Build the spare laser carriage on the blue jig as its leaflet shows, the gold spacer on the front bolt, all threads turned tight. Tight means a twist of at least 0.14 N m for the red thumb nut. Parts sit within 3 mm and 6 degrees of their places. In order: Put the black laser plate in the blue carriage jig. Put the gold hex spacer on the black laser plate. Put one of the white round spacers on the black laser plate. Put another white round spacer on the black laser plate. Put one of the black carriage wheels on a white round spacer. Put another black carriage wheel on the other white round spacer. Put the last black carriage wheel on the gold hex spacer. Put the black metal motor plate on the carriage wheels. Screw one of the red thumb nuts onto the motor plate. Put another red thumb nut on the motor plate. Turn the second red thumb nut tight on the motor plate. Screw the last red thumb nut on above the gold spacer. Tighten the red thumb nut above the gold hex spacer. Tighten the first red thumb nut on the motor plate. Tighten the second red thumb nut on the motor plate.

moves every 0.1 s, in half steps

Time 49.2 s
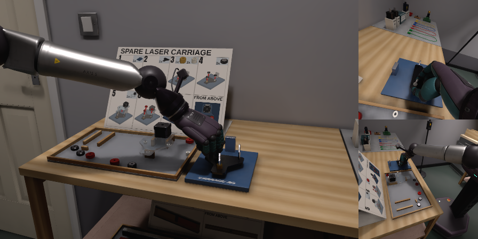C519 R516585434518593532588500452009t515529624i515563625m507544569r490541561l478540555e397514418

R502480497i500501500m500499503r500499503
R501458498t500498500i500502500m500500502r500500502
R498438499498498499500m500501502l500500501
R494430501497492498500
R490442508491476496500l500499501e487456491
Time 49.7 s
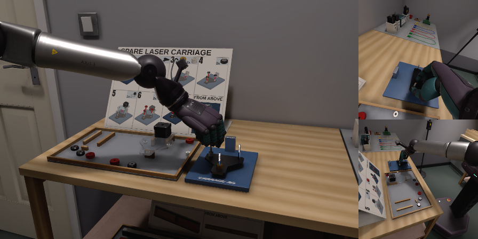C519 R516577434518593532588499453011t515528624i515565625m507543573r490541566l478540558e396510417

R485458514484458491500l501499501e489444488
R482474519481444489500l501499501e498428482
R482484519478436490500
R483492518478434490500
R484496516478432490500
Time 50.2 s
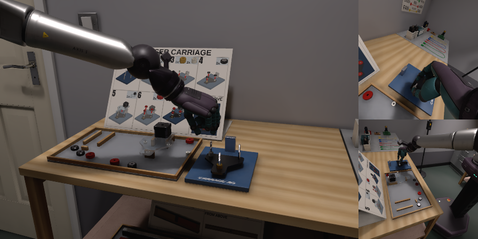C519 R513572437513596525599490487011t515528624i515566625m507543574r491541566l479539559e397494413

R484496516478432490500e574378439
R483496518478432492500e581390432
R483496518478430492500e574420442
R483498518480430494500
R483500518482428495500
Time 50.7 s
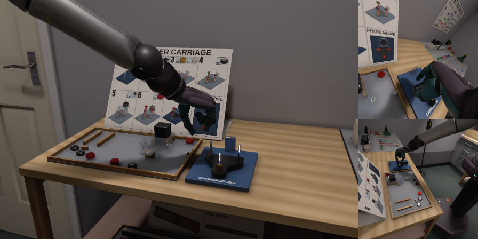C519 R509572441508598516593487535011t515528624i515566625m507543574r491541566l479539559e411475402

R483502518482428498500
R482506519483428500500
R483508518483428500500
R481514516484430501500
R480520518486430503500e542522502
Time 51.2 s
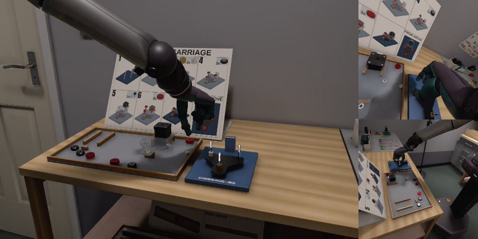C519 R506574445504600506565493576012t515528624i515566625m507543574r491541566l479539559e418474400

R481530516488438504500
R484536516489448505500
R488540511495466504500
R492538504498482503500
R496526502
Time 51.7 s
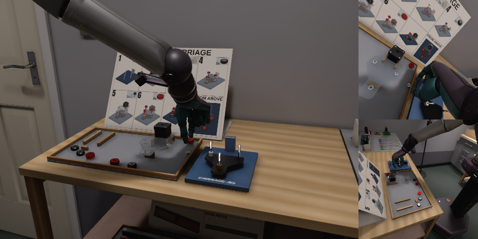C519 R503581448500600500537500593011t515528624i515566625m507543574r491541566l479539559e425480401

hold
hold
R499500497
hold
hold
R500514500
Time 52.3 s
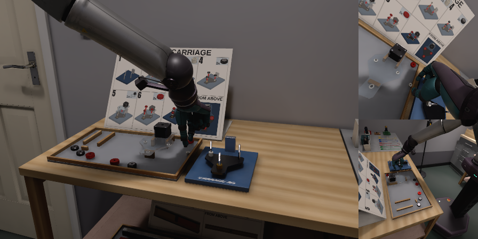C519 R503583448500600500537500593011t515528624i515566625m507543574r491541566l479539559e426481402

R498528503
R498540503
R498542503
R499536502e506526512
R500528500
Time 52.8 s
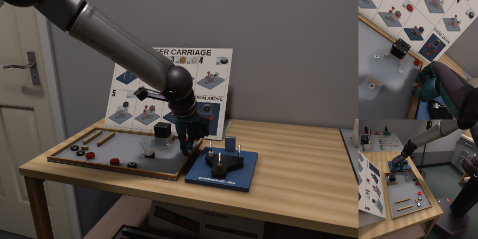C519 R502589449500600500537500593012t515528624i515566625m507543574r491541566l479539559e428484403

R501516498
hold
hold
hold
R499500497t499504500i500495500
hold
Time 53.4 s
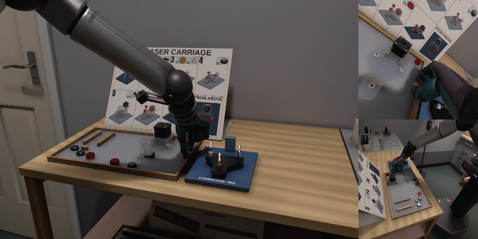C519 R502591449500600500537500593010t515529624i515565626m507543574r491541566l479539559e428486404

Rt500504500i501494500
Rt500503500i501494500
Rt500503500i501494500
Rt500503501i501494500
Rt500499500i500497499
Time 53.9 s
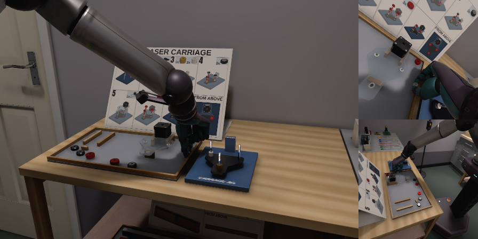C519 R502591449500600500537500593002t515533625i516557626m507543574r491541566l479539559e428486404

Rt500504499i500494498
Rt500509497i501491497m500500497r499500497l500500497
hold
Rt501510497i502491497m500500497r500500497l501500497
Rm500500497r500500497l501501498
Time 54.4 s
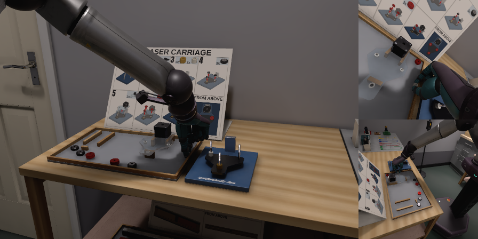C519 R502591449500600500537500593001t515534624i516556626m507544571r490540563l479539557e428486404

Rm500500497l501501498
Ri501491497m500500497r500500497l500500498
Rm500500497l500500498
R499494497m500500497r500501497l500500498
R501486498
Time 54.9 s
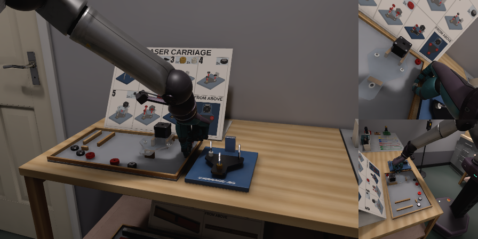C519 R502591449500600500537500593001t515534624i516556626m507544566r490541559l479540553e428486404

R501470498m500501497r500501498l500501498
R501456498
R499452497
R498458499r499501499l500501499
R498474499
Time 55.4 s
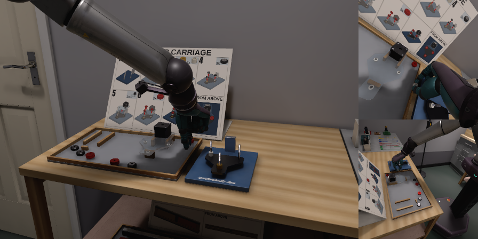C519 R502585448500600500537500593001t515534624i516556626m507545563r490542557l478541551e426482402

hold
R499494497
hold
hold
hold
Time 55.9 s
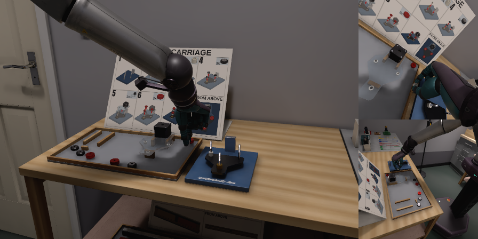C519 R502583448500600500537500593001t515534624i516556626m507545563r490542556l478542551e426481402

R507478493503504495500
R519454484508510491500
R540432470517524485500e486458478
R561426454525540481500e487456474
R577436444524556483500
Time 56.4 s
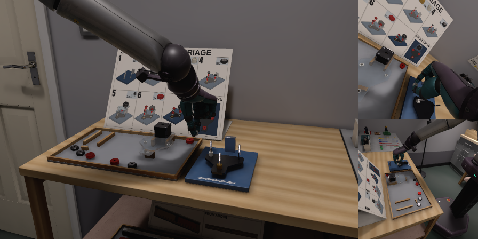C519 R509573445508599509549488586001t515534624i516556626m507545563r490542556l478542551e424475399

R588450439520566489500
R591468439509570501500
R592480444500568510500
R586490452493560517500
R580498458488552521500
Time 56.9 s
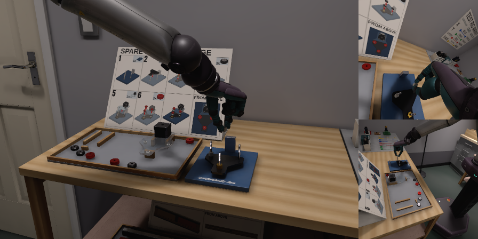C519 R527568434509599508582488557001t515534624i516556626m507545563r490542556l478542551e427474397

R563508465485540521500
R544520472486528517500
R525530481490516510500
R512534489
R505526493
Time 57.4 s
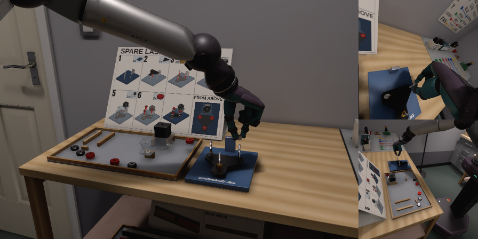C519 R534573429500600500590500544001t515534624i516556626m507545563r490542556l478542551e430485402

R499516497
R499506497
hold
hold
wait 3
R498502496
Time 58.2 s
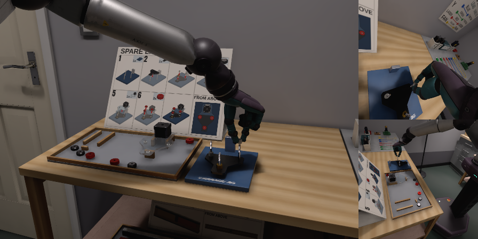C519 R534574429500600500590500544001t515534624i516556626m507545563r490542556l478542551e431486402

R498506496
R498510496
R499512497
R498514499
R498516499e504516508
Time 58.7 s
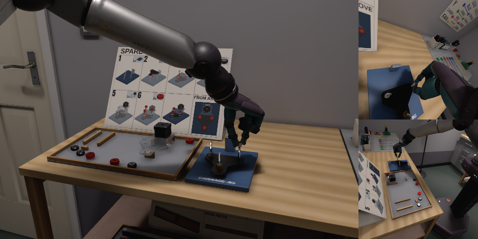C519 R534577429501600500590500544001t515534624i516556626m507545563r490542556l478542551e432486402

R498516499
R498514499
R498514499
R498514499
R499514497
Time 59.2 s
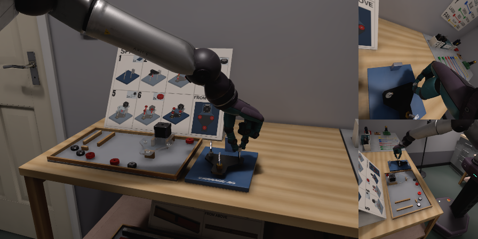C519 R534579429500600500590500544001t515534624i516556626m507545563r490542556l478542551e432488403

R499514497
R499514497
R499516497
R499514497
R498514499
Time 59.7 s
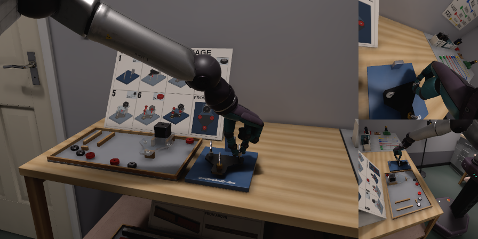C519 R534583429500600500590500544001t515534624i516556626m507545563r490542556l478542551e433489403

R498512499
R498512499
R499510497
hold
R499504497
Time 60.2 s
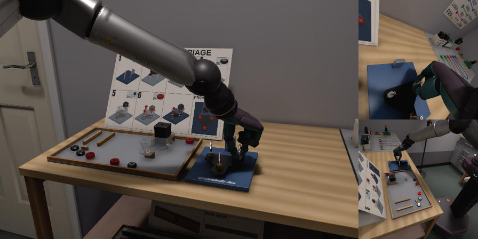C519 R534585429501600500590499544001t515534624i516556626m507545563r490542556l478542551e434490403

hold
hold
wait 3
R497500498
hold
hold
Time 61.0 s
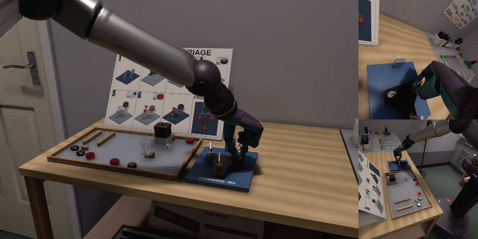C519 R534585429501600500590499544001t515534624i516556626m507545563r490542556l478542551e434490403

Rt501508498i501491497r500501500
Rt500504499i500496499
Rt500499500i500501500r500499500
Rt500497500i500503500r500499500
Rt500495500i500504500
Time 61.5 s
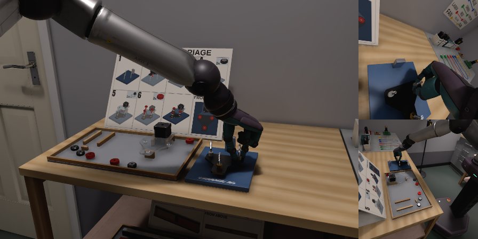C519 R534585429501600500590499544004t515532624i516558626m507545563r490542556l478542551e434490403

Rt500494500i499508499m500499503r500499502l500499501
Rt500498500i499509499m500500504r500499506l501498505
Ri499505499m500498506r500499506l500499504
Ri500501500m499499507r500500503l500500504
R498482499i500498500r500500502l501499504
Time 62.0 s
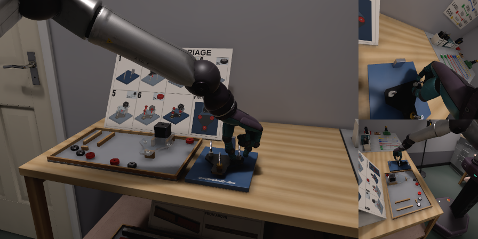C519 R534585429500600500590500544011t515529624i515566625m506543571r490541562l478540556e434490403

R498462499t500496500i500503500m500501504r500500502
R491440499t500493500i500506500r500500502l501499503
R481428496502502501500r500500502e464468499
R449434494506510502500t500497500r500500502
R409448491512520501500
